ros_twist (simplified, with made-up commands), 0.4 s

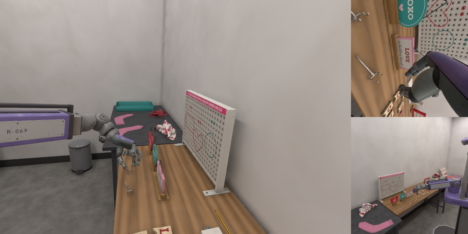R 587 27 140, -16 -69 -70, 99 -13 -10, 31, tips 21 30 122, 21 69 123, 4 83 123, -8 25 75, -17 29 66. Base. Camera 344 -616 567, 57 77 -29, 81 -58 6

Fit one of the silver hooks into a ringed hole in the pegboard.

twist: {linear: {x: -0.012, y: -0.008, z: -0.154}, angular: {x: 0.00, y: -0.02, z: -0.04}}
gripper: {position: 0.031}
thumb: {thumb_x: 0.000, thumb_y: 0.000, thumb_z: 0.000}
index: {index_x: 0.000, index_y: 0.000, index_z: 0.000}
middle: {middle_x: 0.000, middle_y: 0.000, middle_z: 0.000}
ring: {ring_x: 0.000, ring_y: 0.000, ring_z: 0.000}
little: {little_x: 0.000, little_y: 0.000, little_z: 0.000}
cmd_vel: {linear: {x: 0.000, y: 0.000}, angular: {z: 0.000}}
